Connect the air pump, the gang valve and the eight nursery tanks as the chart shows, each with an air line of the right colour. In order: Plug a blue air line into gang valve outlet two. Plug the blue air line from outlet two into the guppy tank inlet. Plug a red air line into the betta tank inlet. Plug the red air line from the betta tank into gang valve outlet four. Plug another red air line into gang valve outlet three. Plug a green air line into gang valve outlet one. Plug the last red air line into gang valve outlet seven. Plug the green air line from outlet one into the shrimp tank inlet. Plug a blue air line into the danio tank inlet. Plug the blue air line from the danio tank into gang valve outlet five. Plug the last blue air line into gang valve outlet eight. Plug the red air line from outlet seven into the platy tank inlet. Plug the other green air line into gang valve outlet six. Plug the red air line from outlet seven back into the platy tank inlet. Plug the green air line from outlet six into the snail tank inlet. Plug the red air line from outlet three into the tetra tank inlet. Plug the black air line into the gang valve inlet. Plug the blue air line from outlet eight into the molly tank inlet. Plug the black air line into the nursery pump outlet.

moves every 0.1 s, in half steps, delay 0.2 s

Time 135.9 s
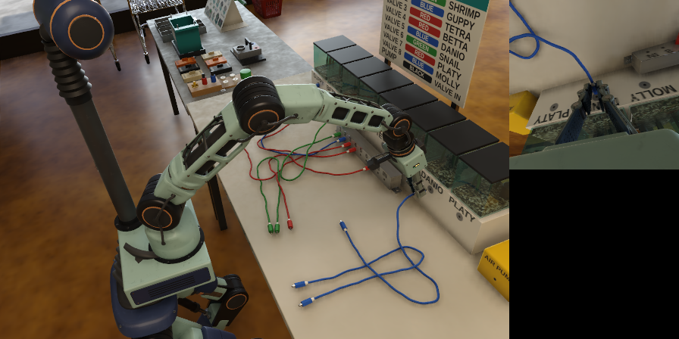C539 R592703468537592512470500595014e489605435

R511500505
R511500505
R512500504
R513500505
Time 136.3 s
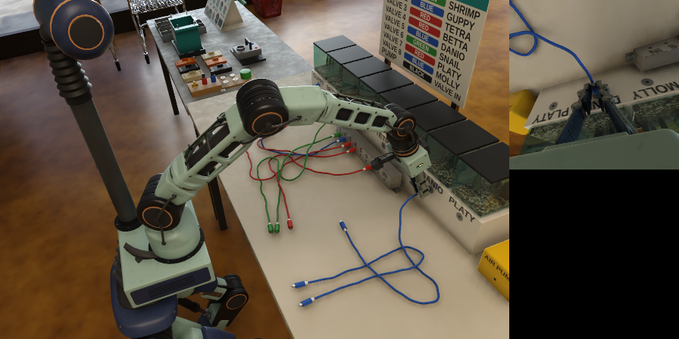C539 R594704468537592511471500596014e491607435

R516498506
R519498506
R522498507
R523498508
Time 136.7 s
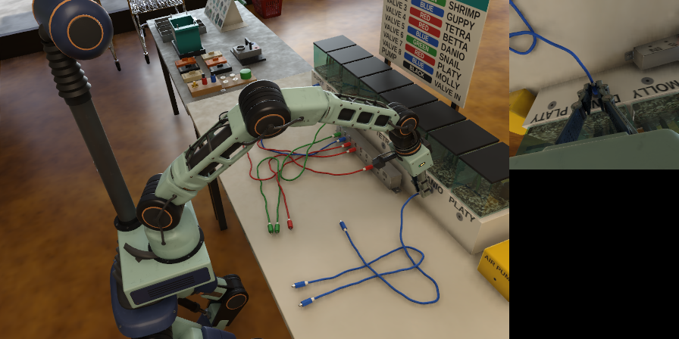C539 R595704468536593511471500596014e492608436

R519498506
R525496507
R529496509
R503504500500500500500
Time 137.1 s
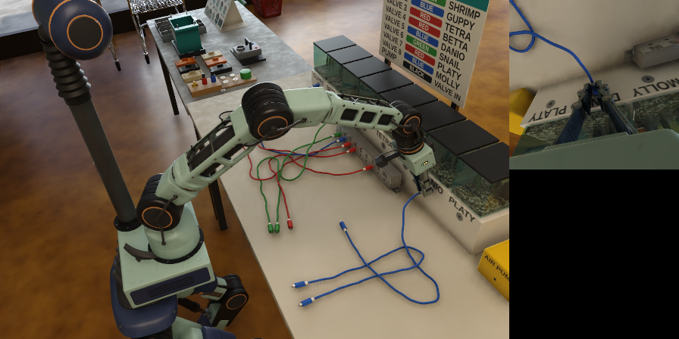C539 R596704469535593511471500596014e494610436

hold
hold
hold
hold
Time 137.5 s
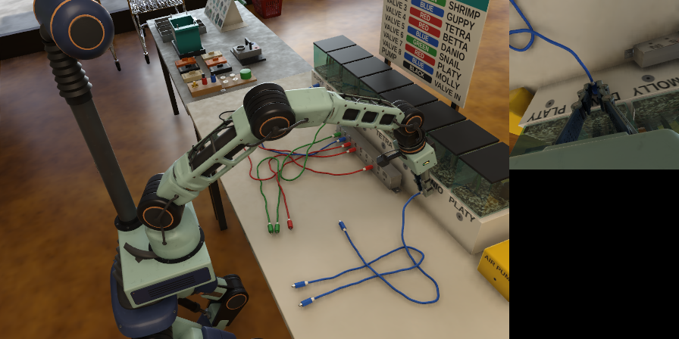C539 R597704469535593511470500596014e494610436

hold
hold
hold
R500502500500500500510
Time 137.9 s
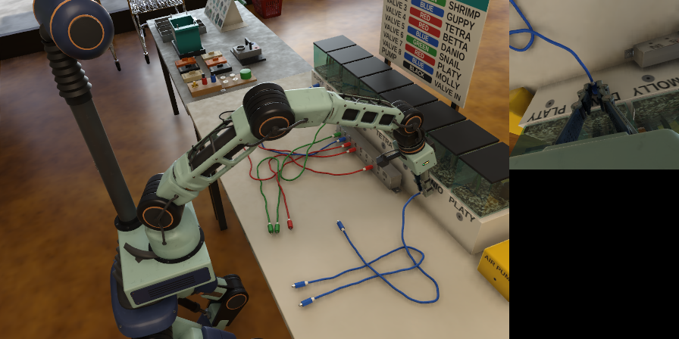C539 R597704469535593511470500596014e494610436

R500502500500500500508
hold
hold
R497496500
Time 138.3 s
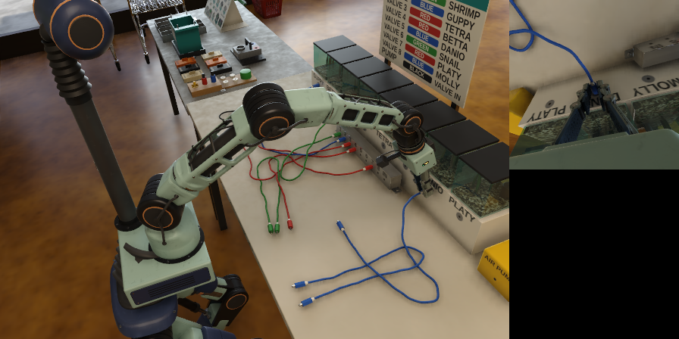C539 R597704469535593511470500596022e494610436

R488480496
R471464491500496500508
R440458481498476501500
R414464473500454503500
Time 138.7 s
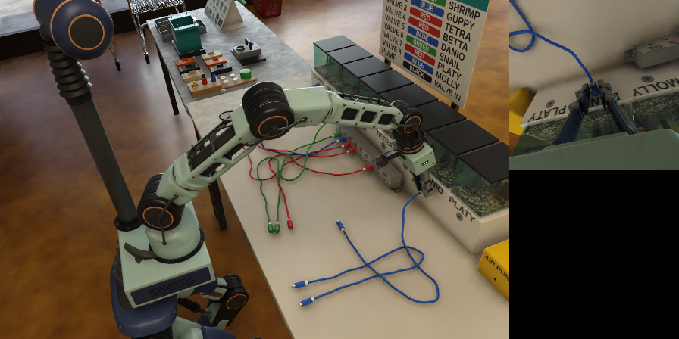C539 R596703469535593511471500596022e492609436

R404478468501440502500
R406494471501434502500
R408502477500430503500
R412504484498428504500
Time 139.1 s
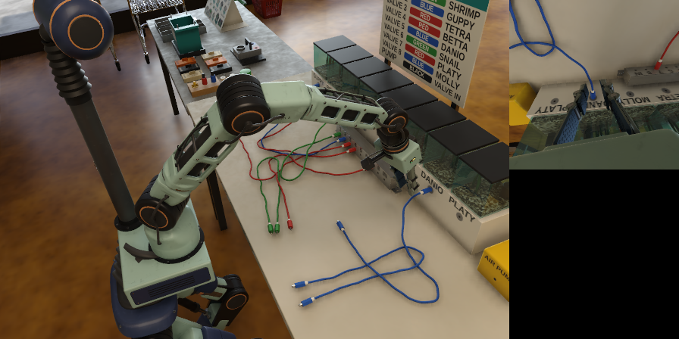C539 R580695464531593520444501583030e480599425

R416512496500428503500
R421522507501428504500e497518448
R421538502501428504500e507526448
R425550495500432503500e509528454
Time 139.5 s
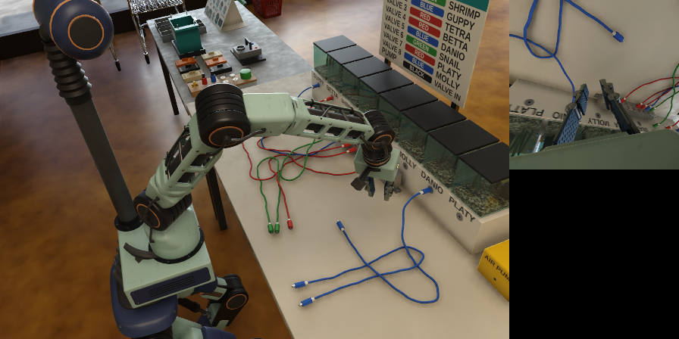C539 R561696461516594531410501544030e473596413

R426564489500438503500
R433568489498446501500
R458558493500466500500
R482540496
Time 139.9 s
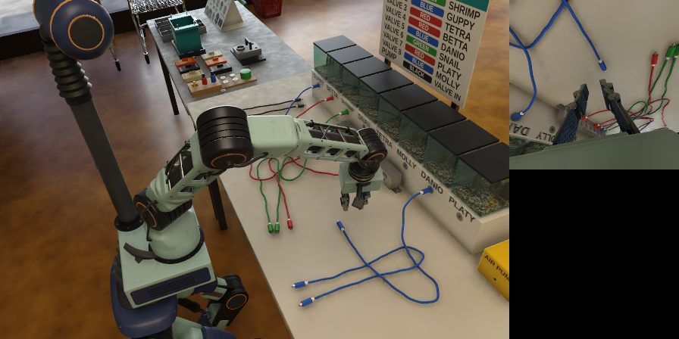C539 R544707460498594534400500494030e474602403

R496524498501498502500
R500510500
hold
hold
